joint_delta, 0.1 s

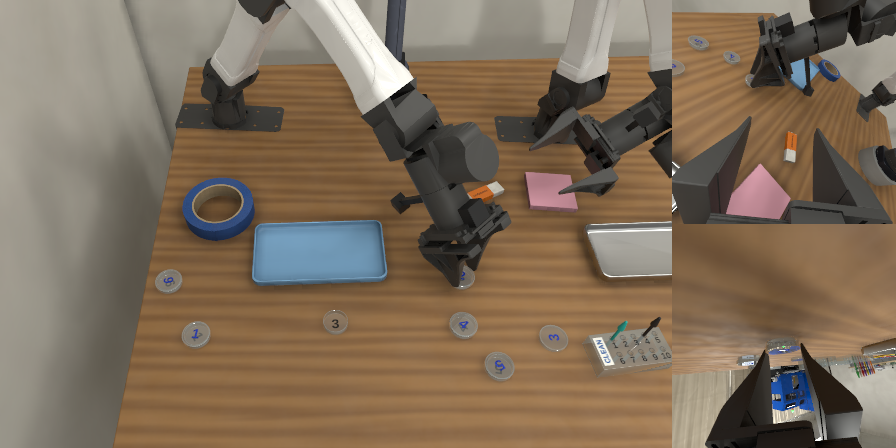R joints 51 32 96 8 93 3, 398 107 18, 48 51 -72, -73 68 0, 38. L joints -32 -11 150 60 26 89, 272 230 116, 36 -83 -42, -81 -50 31, 75. Camera 862 -50 702, -62 -4 -78, -6 100 0

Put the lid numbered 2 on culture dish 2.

R500500500500500500515
